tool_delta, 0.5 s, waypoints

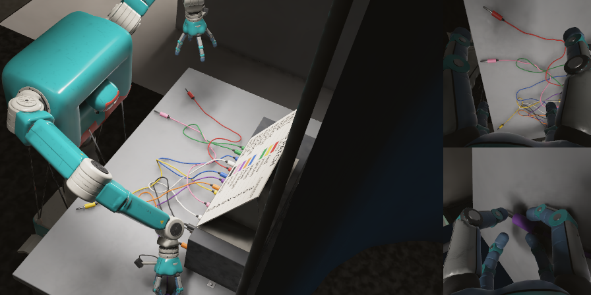R 31 1489 707, 6 71 -70, 68 49 55, 36, tips 0 -25 123, 24 0 124, 0 25 124, -25 0 123. L 63 1216 1559, 15 99 -7, 93 -11 35, 126, tips 0 73 123, 73 0 123, 0 -73 123, -73 0 123. Base. Camera 1513, 10 74 66, 99 -13 0

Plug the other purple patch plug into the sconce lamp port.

R501502502500500500464t500519493i474500489m500474489r525500490 L500500500t500500500i500500500m500500500r500500500 B500500500
